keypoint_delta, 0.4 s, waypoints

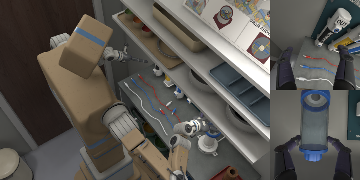R 349 1262 751, 77 43 47, -53 0 85, 72, tips 0 -48 146, 0 41 146. L -40 1368 1274, 69 61 38, 67 -36 -64, 126, tips 0 75 146, 0 -74 147. Base. Camera 1556, -3 80 60, 100 4 0

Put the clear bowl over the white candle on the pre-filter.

R499579500491505510507504486t500525496i500464491 L500500500499500501499500501 B500500500
